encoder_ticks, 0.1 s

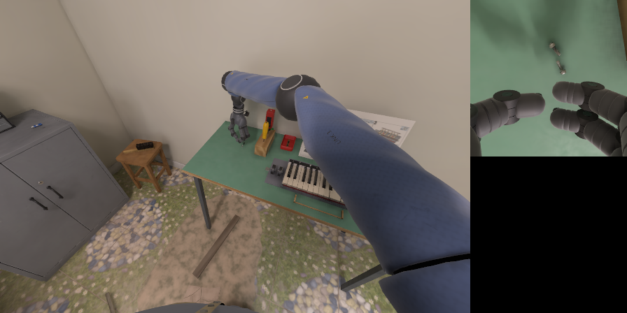R joints 92 -14 -122 33 -75 30 -93, 955 154 55, -5 0 -100, -60 -80 3, 6, tips 0 -15 159, 15 13 160, -15 13 160. Torso joints 687. Base. Camera 132 7 705, 71 14 -69, 19 -98 -1
3100,1887,661,2423,1192,2391,985,6,0,-15,159,15,13,160,-15,13,160,687,0,0,2048

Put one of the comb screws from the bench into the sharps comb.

3099,1891,664,2431,1195,2386,987,6,0,-15,158,15,13,160,-15,13,160,687,0,0,2048
